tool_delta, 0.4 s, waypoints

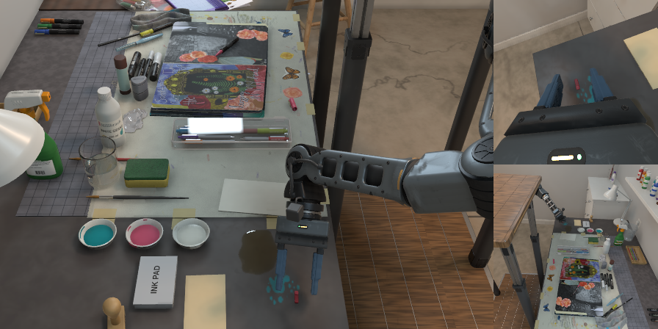R 95 860 616, -11 67 -73, -99 0 15, 53. Camera 1643, 0 67 74, 100 0 0

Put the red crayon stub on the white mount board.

R488500513501500499485
